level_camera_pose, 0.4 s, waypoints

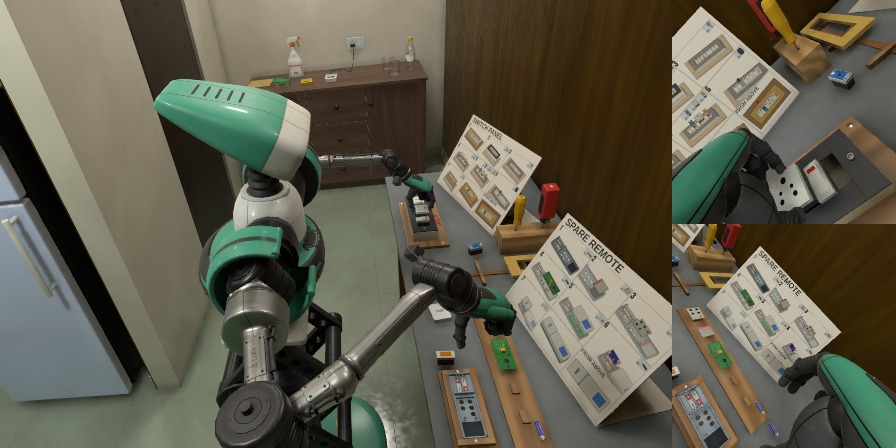R 196 676 599, 1 100 0, 91 -1 42, 66, tips 16 6 125, 23 87 126, 6 87 126, -10 40 66, -21 39 60. L 207 906 1390, 0 100 3, -100 0 4, 25, tips 16 -19 124, 14 -73 125, 7 -45 62, -10 -43 56, -22 -42 51. Base. Camera 993, -6 56 83, 99 10 0
R549669400501600500591499542066t500500500i500500500m500500500r500500500l500500500 L552726597500600503400500504025t500500500i500500500m500500500r500500500l500500500 B500500500

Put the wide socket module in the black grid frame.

L552730598501600503400501504010t501471492i505529491r500501500
